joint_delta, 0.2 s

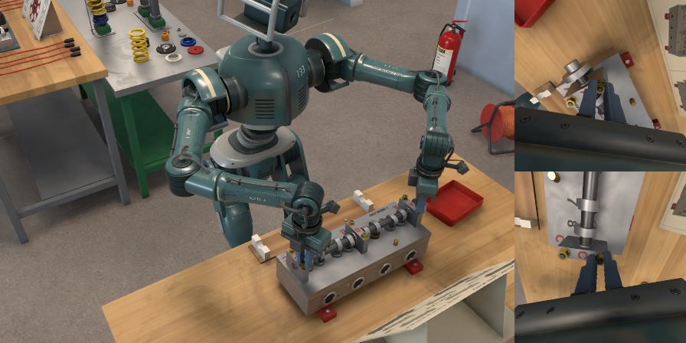R joints 89 35 -86 79 89 -93 -68, 545 -196 177, -1 1 -100, 93 38 0, 12. L joints 89 33 -87 79 89 -93 93, 543 179 177, 0 0 -100, 73 -68 0, 12. Torso joints 419. Base. Camera 1218 -696 1162, -67 37 -64, 50 87 -2

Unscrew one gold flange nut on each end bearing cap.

R502504494503503507224488 L495500507503495497772488 T501 B500500500
